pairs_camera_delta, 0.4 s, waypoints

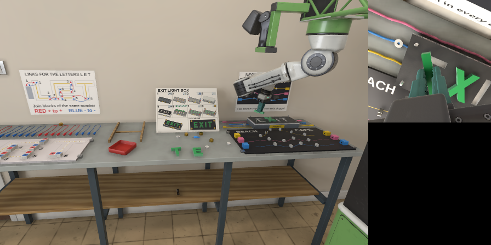R 543 -90 1431, -14 87 47, 77 -20 60, 13. Base. Camera 537, 2 -93 -36

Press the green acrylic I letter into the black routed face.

position x=+117 y=+9 z=+0 rotation rx=-0.5 ry=+26.3 rz=+9.9 grip=-13
